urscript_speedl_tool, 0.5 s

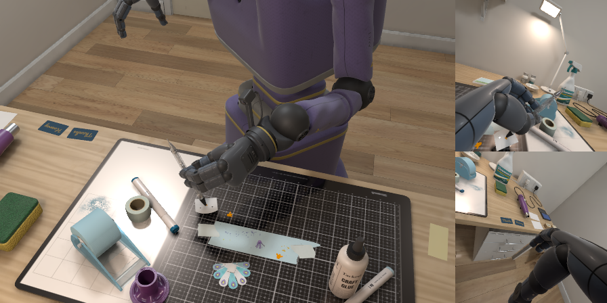R -199 438 881, 0 100 0, -88 0 -47, 83, tips 17 -11 104, 26 92 107, 7 92 107. L -64 503 469, -91 41 -2, 8 23 97, 3, tips 17 -31 105, 26 -49 106, 7 -49 106. Camera 1338, 0 69 72, 100 0 0

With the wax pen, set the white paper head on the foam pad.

speedl(in_tool([0.000, 0.000, 0.000, 0.00, 0.00, 0.00]), a=5) # right
rq_move(0) # right
set_thumb([0.000, 0.000, 0.000]) # right
set_index([0.000, 0.000, 0.000]) # right
set_middle([0.000, 0.000, 0.000]) # right
speedl(in_tool([0.005, -0.015, -0.009, 0.00, 0.00, 0.00]), a=5) # left
rq_move(255) # left
set_thumb([0.000, 0.000, 0.000]) # left
set_index([0.000, 0.000, 0.000]) # left
set_middle([0.000, 0.000, 0.000]) # left
